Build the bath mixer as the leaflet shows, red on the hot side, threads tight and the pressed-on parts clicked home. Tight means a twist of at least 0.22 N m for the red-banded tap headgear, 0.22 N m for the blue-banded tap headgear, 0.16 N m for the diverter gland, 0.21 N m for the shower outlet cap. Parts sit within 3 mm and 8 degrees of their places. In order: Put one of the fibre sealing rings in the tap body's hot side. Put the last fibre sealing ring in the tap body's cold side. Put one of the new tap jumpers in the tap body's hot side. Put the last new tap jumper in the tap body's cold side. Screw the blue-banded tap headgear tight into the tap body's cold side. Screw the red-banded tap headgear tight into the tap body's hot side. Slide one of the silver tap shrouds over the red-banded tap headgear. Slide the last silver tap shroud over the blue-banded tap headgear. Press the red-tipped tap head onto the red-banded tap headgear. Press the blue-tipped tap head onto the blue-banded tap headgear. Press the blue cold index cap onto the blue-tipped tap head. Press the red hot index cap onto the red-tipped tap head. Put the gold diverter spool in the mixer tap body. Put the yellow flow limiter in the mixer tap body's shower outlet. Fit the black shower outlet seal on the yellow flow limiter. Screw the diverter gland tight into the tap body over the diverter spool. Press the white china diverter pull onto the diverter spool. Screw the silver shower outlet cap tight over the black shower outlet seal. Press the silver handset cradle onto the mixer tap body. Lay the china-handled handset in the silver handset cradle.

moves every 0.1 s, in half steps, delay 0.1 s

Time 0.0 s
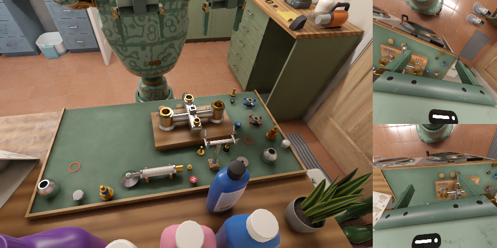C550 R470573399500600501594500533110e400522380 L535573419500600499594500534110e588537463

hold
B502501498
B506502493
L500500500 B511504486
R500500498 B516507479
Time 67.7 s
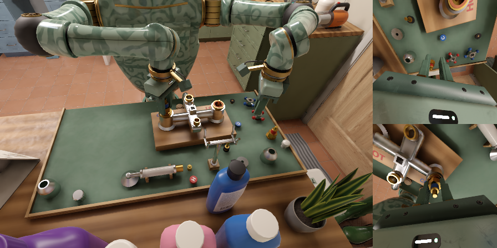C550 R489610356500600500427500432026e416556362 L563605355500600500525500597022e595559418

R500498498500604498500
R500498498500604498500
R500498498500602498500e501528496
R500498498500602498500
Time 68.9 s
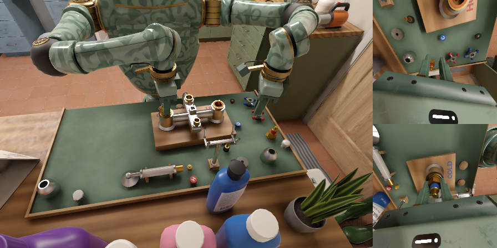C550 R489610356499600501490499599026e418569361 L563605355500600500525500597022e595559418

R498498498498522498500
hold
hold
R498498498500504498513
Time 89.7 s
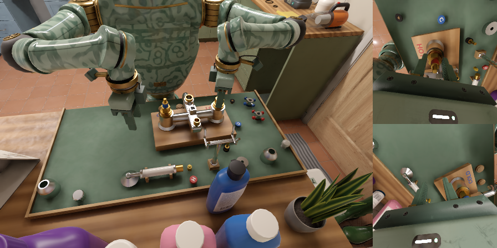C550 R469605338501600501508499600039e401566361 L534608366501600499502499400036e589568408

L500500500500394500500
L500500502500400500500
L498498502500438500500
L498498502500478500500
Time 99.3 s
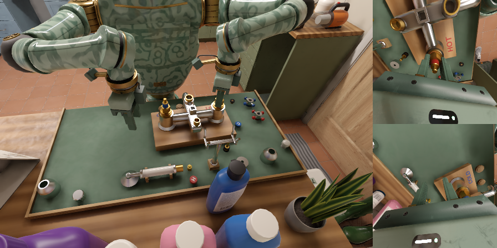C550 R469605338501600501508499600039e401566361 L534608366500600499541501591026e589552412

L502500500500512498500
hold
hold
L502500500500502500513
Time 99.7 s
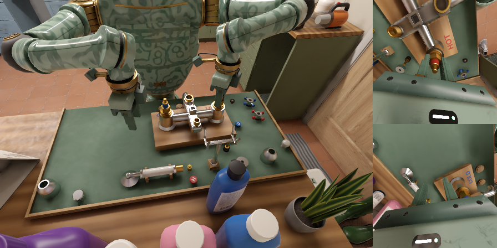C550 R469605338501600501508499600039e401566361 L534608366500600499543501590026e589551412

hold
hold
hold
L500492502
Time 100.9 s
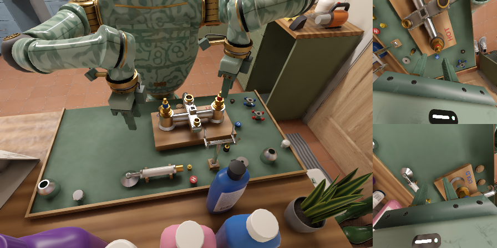C550 R469605338501600501508499600039e401566361 L541596359500600500543500590061e588545413

L564540437
L567546435
L569548436
L569548436498500500500
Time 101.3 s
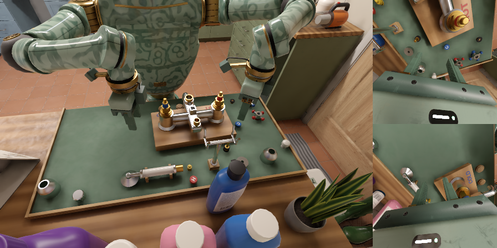C550 R469605338501600501508499600039e401566361 L554605347500600500543500590061e587550410

L569548436
L565546435
L562544439
L552538449
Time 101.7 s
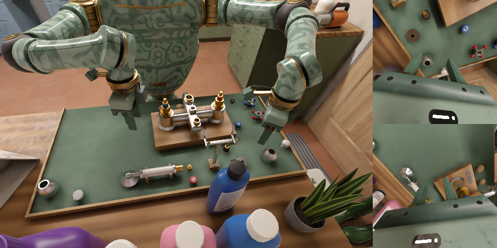C550 R469605338501600501508499600039e401566361 L568615334500600501543499590061e583556404

L538528463
L521516479
L507506491
hold
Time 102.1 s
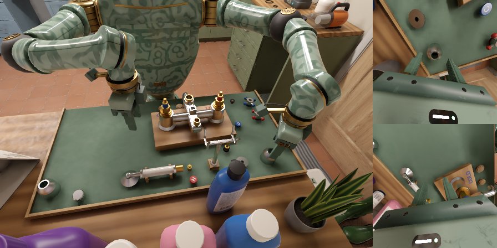C550 R469605338501600501508499600039e401566361 L574619328500600500543500590061e579559400

L500498502498500500500
L500498502
hold
L498508500
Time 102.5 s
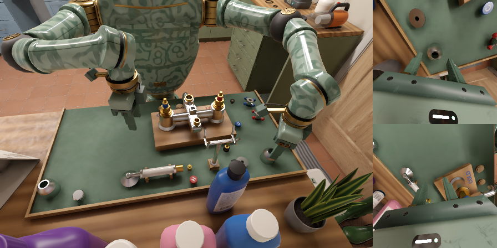C550 R469605338501600501508499600039e401566361 L574619328500600499543500590061e580559400

L498526502
L497540504
L499546504
L500544502
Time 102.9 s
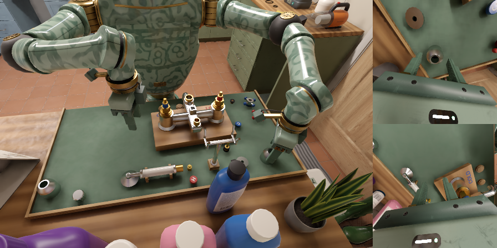C550 R469605338501600501508499600039e401566361 L574626329500600500543500590061e580563400

L500536500
L498522500
hold
L500500502
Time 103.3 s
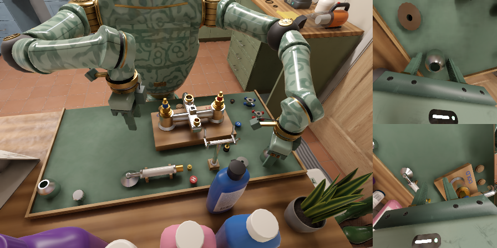C550 R469605338501600501508499600039e401566361 L574632328500600500543500590061e580566399

hold
L500500502500500500479
hold
hold
hold
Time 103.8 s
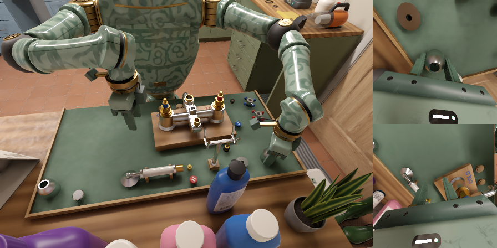C550 R469605338501600501508499600039e401566361 L574632329500600499543500590045e580566400

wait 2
L500484502
L495468503
L485456516
L471450530
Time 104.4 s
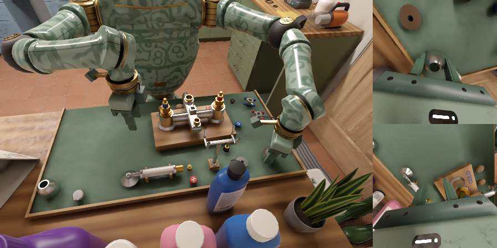C550 R469605338501600501508499600039e401566361 L572627330501600499543500590045e581563401

L457440544
L447432553
L442430558
L440430560
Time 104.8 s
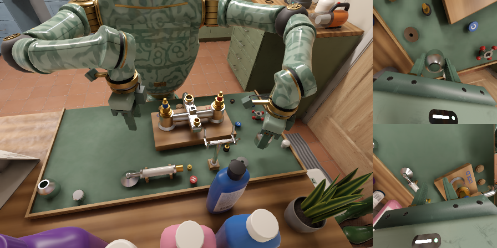C550 R469605338501600501508499600039e401566361 L563615338501600498543501590045e586554408

L440432560
L440430560
L438432559
L438436561502500500500
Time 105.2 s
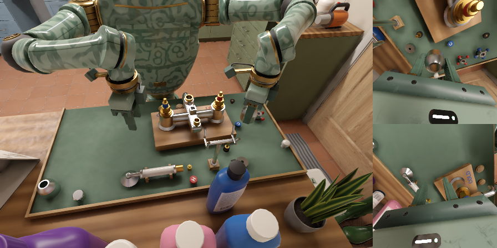C550 R469605338501600501508499600039e401566361 L550601351501600498543501590045e588547412

L436452563
L438472561
L450490547
L467502531
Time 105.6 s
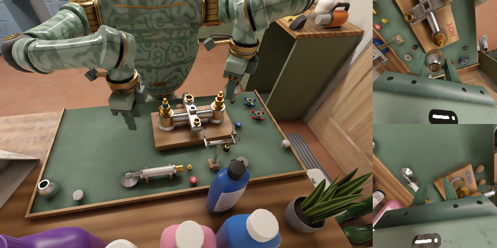C550 R469605338501600501508499600039e401566361 L537592363501600499544501590045e587543414

L483504518
hold
hold
hold
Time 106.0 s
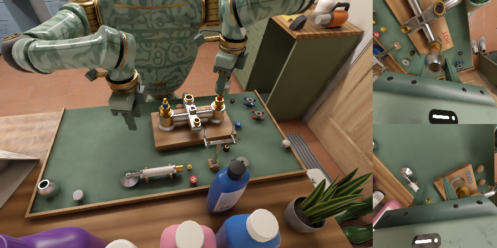C550 R469605338501600501508499600039e401566361 L534593366500600499544501590045e587543414

L498514500
L498532500
L498540502
L500542502
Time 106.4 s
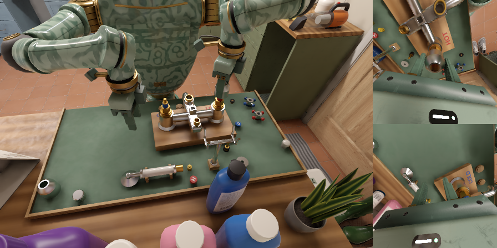C550 R469605338501600501508499600039e401566361 L534599366500600499544501590045e588546413

L500540502
L498536502
L498526502
L500520502
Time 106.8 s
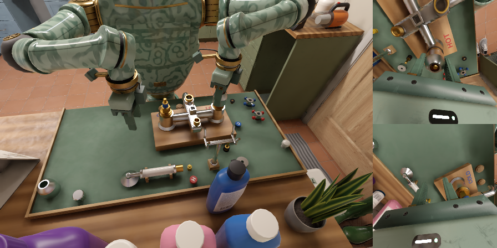C550 R469605338501600501508499600039e401566361 L534607366500600499543500590045e589550411

L500518502
L500516502
L500510500
hold
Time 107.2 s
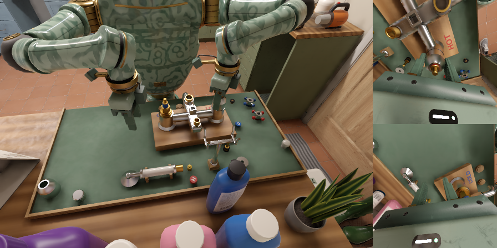C550 R469605338501600501508499600039e401566361 L534610366500600499544501590045e589552411

hold
hold
L500500502502500500510
L500500502502500500509
L500500500500500500500
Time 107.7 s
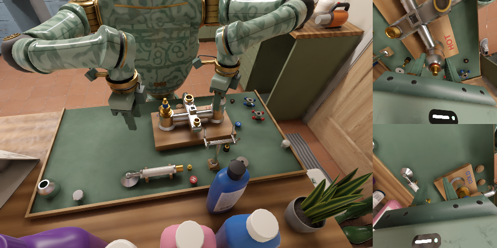C550 R469605338501600501508499600039e401566361 L534610366500600500543500590055e589552411

hold
R492500497498500500523 L500492502
R481506489 L500478502
R463510476 L500460502
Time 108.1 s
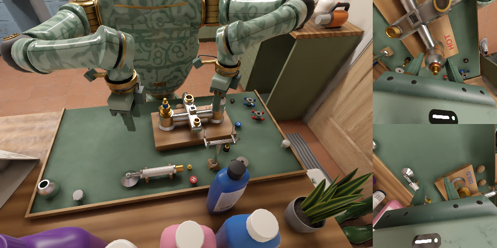C550 R466606336501600500508500600062e400566362 L534607366500600500543500590054e589551411

R443514463 L500446500
R428518454 L508448501
R421520449 L522464503
R419522447 L545486507
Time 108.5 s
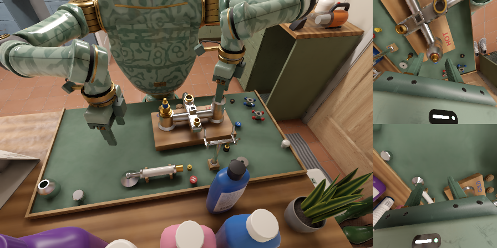C550 R453609327501600500508500600062e390567364 L536599366500600499544501590054e589546414

R419522447 L569506511
R419520447 L581520513
R419520447 L583526513
R417520447 L571524511
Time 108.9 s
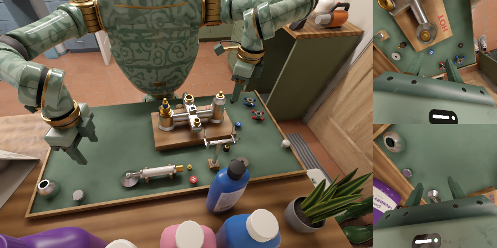C550 R433615314501600500508499600062e383569366 L554603369500600499544501590054e597550424

R418520445 L551518508
R421518447 L530510505
R425518450 L514504502
R438514458
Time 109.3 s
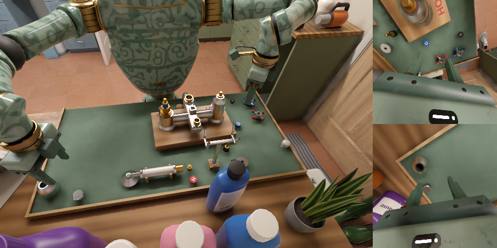C550 R416620302501600501508499600062e381569367 L560605370500600500544500590054e600552429

R456510471
R476504482
R491500493
hold
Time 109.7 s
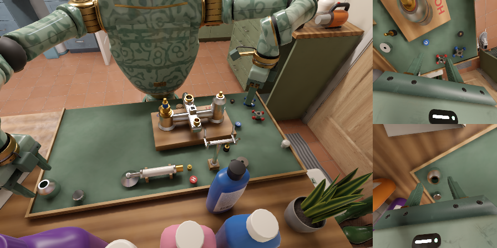C550 R411621299501600500508500600062e383570366 L560605370500600500544500590054e600552429

hold
hold
R502516502
R504534503
R502546502
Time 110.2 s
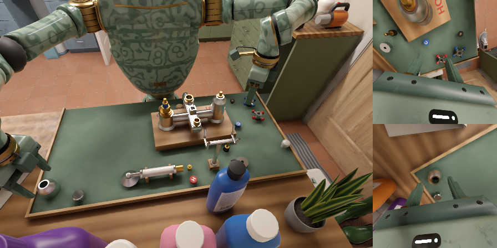C550 R411623299501600500508500600062e382572366 L560605370500600500544500590054e600552429

R500548500
R500542500
R502530500
R500514502
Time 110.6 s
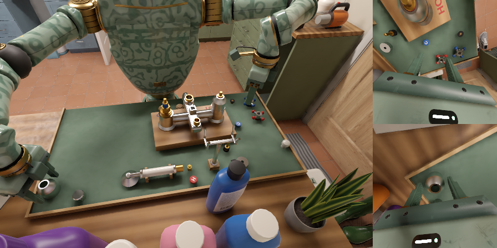C550 R412633299501600500508500600062e383576366 L560605370500600500544500590054e600552429

R500504502
hold
R500498500500500500479
hold
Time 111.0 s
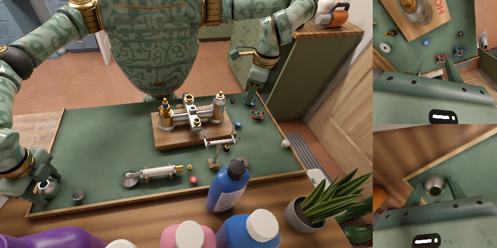C550 R412634299501600500508500600062e383577366 L560605370500600500544500590054e600552429

hold
R500500502
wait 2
R500486502
R503474505
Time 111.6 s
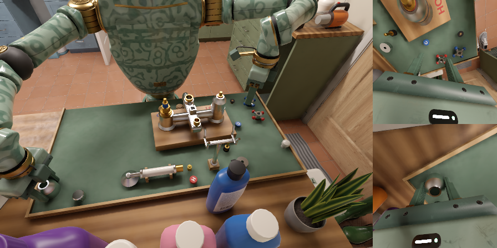C550 R412633299501600500508500600045e383576366 L560605370500600500544500590054e600552429

R518464515
R536462530 L500498502
R558458543
R571454553
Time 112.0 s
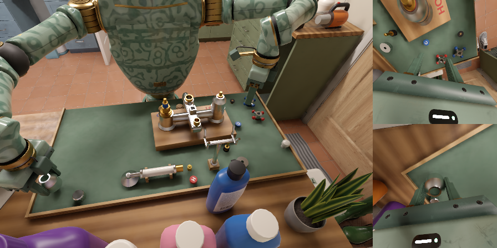C550 R417626303500600500508500600045e380573367 L560605370500600500543500590054e600552429

R578452561
R580452561
R582452561
R582452561
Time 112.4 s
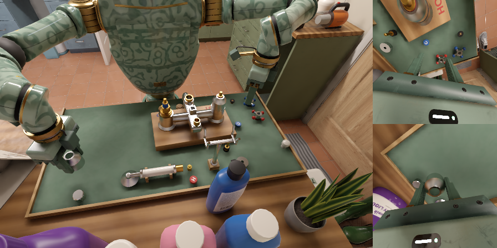C550 R434616315500600499508501600045e382569366 L560605370500600500543500590054e600552429

R580452559502498500500
R580452559
R582452559
R580452559e553484486
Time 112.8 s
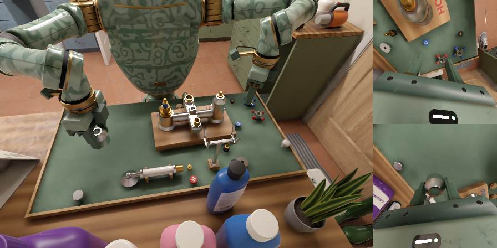C550 R451606328500600500507500600045e390564364 L560605370500600500544500590054e600552429

R580452561
R580456561
R582462561
R584470562
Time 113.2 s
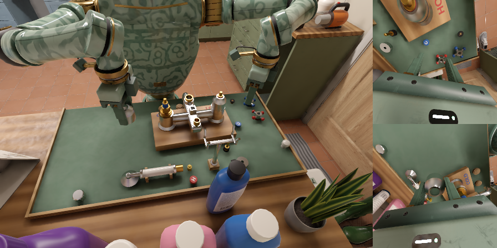C550 R469597341500600500507500600045e403560362 L560605370500600500544500590054e600552429

R582482559
R577492554
R558500543
R538506528
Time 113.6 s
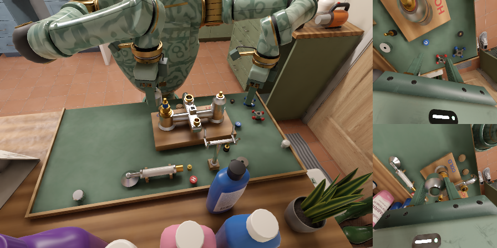C550 R486594353500600500507500600045e417559362 L560605370500600500544500590054e600552429

R516504515
R503500505
hold
hold
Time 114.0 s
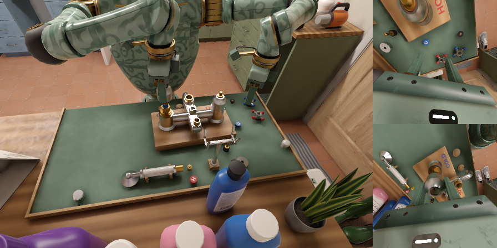C550 R489594356501600500507500600045e419559362 L560605370500600500544500590054e600552429

R500516502
R500532502
R500540502
R500542502
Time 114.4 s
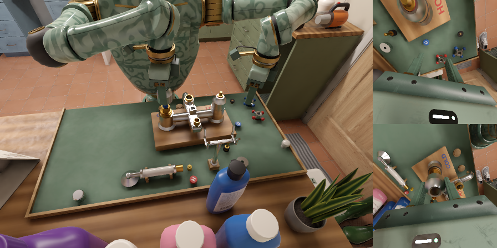C550 R489600356501600500507500600045e419564361 L560605370500600500544500590054e600552429

R500540502
R500536502
R500526502
R500520500
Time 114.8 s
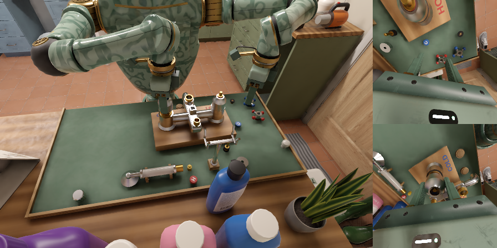C550 R489608356500600500507500600045e418569361 L560605370500600500544500590054e600552429

R500518500
R500518502
R500510502
hold
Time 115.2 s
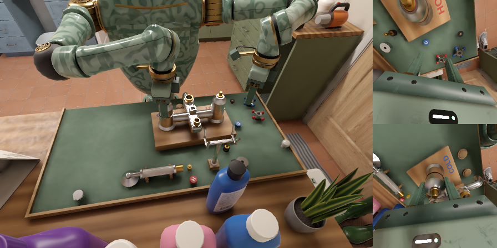C550 R490612356501600500507500600045e418571361 L560605370500600500544500590054e600552429

hold
R500502502500500500510
R500502502500500500509
hold
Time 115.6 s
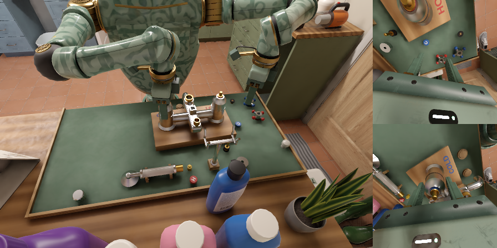C550 R490612356500600500507500600054e418572361 L560605370500600500544500590054e600552429

R498498500
R498490500 L502504500500502500521
R500476502 L506512499500508500500
R500460502 L512520498500514500500
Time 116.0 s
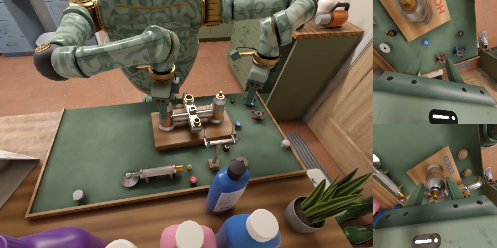C550 R489610356501600500507500600054e418570361 L560606370500600500546500589075e600552429

R498444500 L516526499500522500500
R489438492 L521532497500526500500
R477446480 L525534496500530500500
R459468465 L525534494498532500500
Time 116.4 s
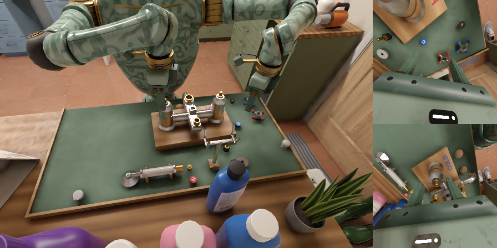C550 R486597353501600500507500600054e416562361 L566614369500600500564500577075e601555430

R443498451 L525532496498532500500
R436520443 L525530496500530500500
R438532444 L523526495500528500500
R448532456 L519524497500522500500
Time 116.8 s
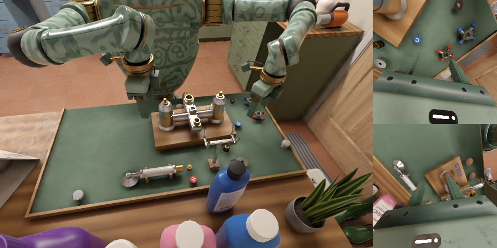C550 R474601342501600501507499600054e405562361 L570620367500600500578500562075e602558431

R462526470 L512520498500514498500
R478516482 L508512499500508498500
R491506493 L502504500498504500500
L500500502
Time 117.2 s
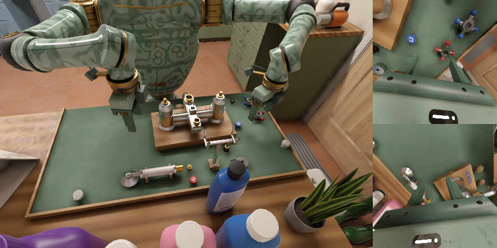C550 R469605338501600500507499600054e401565361 L572623367500600499583500556075e603559431

hold
hold
hold
L506500513
L514500526502498500500
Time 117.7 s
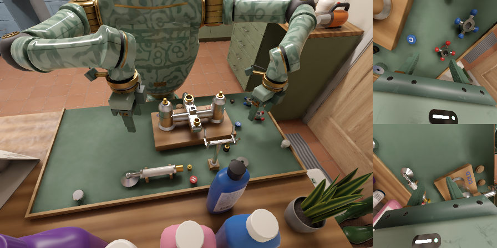C550 R469605338500600500507500600054e401565361 L572623367500600499583500556075e603559433

L515498533
L514498528500498500500
L508498515
L503500507
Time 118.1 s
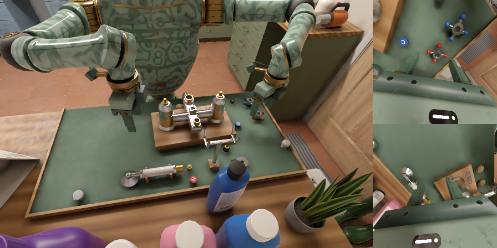C550 R469605338501600500507500600054e401565361 L575623373500600499582500557075e605560438

L500500502
hold
L500500502
L500512502
L500524500
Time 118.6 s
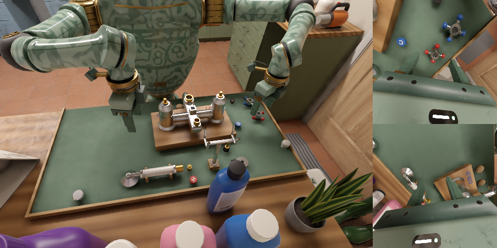C550 R469605338500600500507500600054e401565361 L575623374500600500582500557075e605561438

L500532500
L500536502
L500530502
L500520500
